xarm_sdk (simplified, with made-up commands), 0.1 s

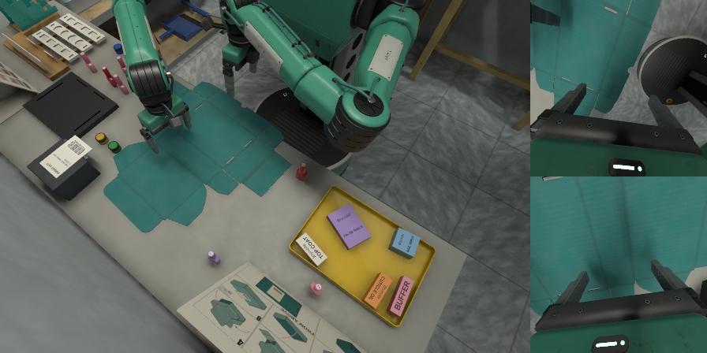R 654 -45 60, 5 1 -100, 100 3 5, 110. L 417 13 138, 11 2 -99, -97 -22 -11, 110. Base. Camera 832 481 752, -33 -31 -89, -67 74 -1
right.set_servo_cartesian([654.0, -44.9, 59.6, 176.9, -0.3, 91.5])
right.set_gripper_position(850)
left.set_servo_cartesian([416.8, 13.5, 137.7, -173.7, 0.0, -77.3])
left.set_gripper_position(850)
base.move(0.0, 0.0, 0.0)

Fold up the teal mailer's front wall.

right.set_servo_cartesian([653.5, -44.8, 56.4, 176.8, -0.3, 91.7])
left.set_servo_cartesian([417.9, -35.7, 116.0, -173.1, -0.1, -86.8])
